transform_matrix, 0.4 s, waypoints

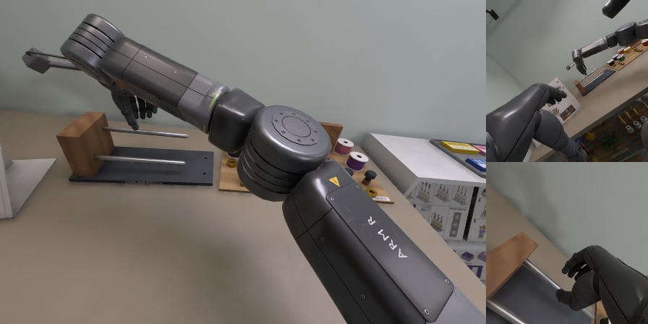R 769 -4 923, 16 -8 -98, 96 -21 17, 29, tips 14 25 124, 21 69 125, 4 69 125, -12 68 122, -28 69 109. L 200 331 1066, 45 -21 -87, -79 37 -50, 96, tips 15 12 123, 21 -106 124, 4 -106 125, -13 -107 122, -28 -104 102. Base. Head -24 20. Camera 241 -36 1172, 71 -39 -59, -39 -91 13
right matrix: 0.217 0.963 0.160 0.769 0.975 -0.207 -0.078 -0.004 -0.042 0.173 -0.984 0.923; gripper: 0.029; thumb: 0.014 0.025 0.124; index: 0.021 0.069 0.125; middle: 0.004 0.069 0.125; ring: -0.012 0.068 0.122; little: -0.028 0.069 0.109
left matrix: -0.424 -0.785 0.451 0.200 -0.906 0.367 -0.213 0.331 0.002 -0.499 -0.867 1.066; gripper: 0.096; thumb: 0.015 0.012 0.123; index: 0.021 -0.106 0.124; middle: 0.004 -0.106 0.125; ring: -0.013 -0.107 0.122; little: -0.028 -0.104 0.102
base: 0.000 0.000 0.000
head: -0.421 0.344

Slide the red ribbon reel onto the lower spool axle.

right matrix: 0.217 0.963 0.160 0.757 0.975 -0.207 -0.078 -0.001 -0.042 0.173 -0.984 0.955; gripper: 0.030; thumb: 0.014 0.024 0.124; ring: -0.012 0.069 0.122; little: -0.028 0.072 0.109
left matrix: -0.424 -0.785 0.452 0.200 -0.906 0.367 -0.213 0.331 0.001 -0.499 -0.866 1.066
